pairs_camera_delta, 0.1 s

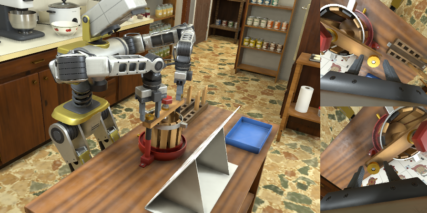R -39 35 1183, -7 90 43, 82 -19 53, 56. L 86 -52 1381, -7 90 43, 20 -41 89, 56. Base. Camera 764, 7 -90 -44

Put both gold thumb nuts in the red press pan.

R: position x=+0 y=+0 z=-1 rotation rx=-2.1 ry=+26.9 rz=+13.1 | L: position x=+0 y=+0 z=+0 rotation rx=-2.1 ry=+26.9 rz=+13.0 | base forward=+0 left=+0 turn_left=+0.0
